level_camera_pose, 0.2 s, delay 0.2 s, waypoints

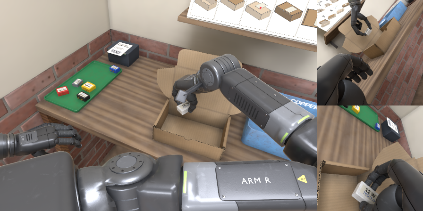R 107 478 525, 14 98 11, -60 0 80, 27, tips 15 26 124, 23 69 125, 6 67 125, -10 43 56, -22 41 51. L -245 552 392, 40 85 34, -81 50 -31, 60, tips 15 -10 125, 21 -84 125, 4 -84 125, -13 -85 121, -28 -87 109. Base. Camera 614, 3 68 74, 100 -4 0
R527619381514598511440500580027t500500500i500500500m500500500r500500500l500500500 L439638348540585534419550469060t500500500i500500500m500500500r500500500l500500500 B500500500

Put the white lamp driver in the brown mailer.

R546624376515598510443500582013t502517495i499491498m500491496 L439638348539585534419550469060i501499500
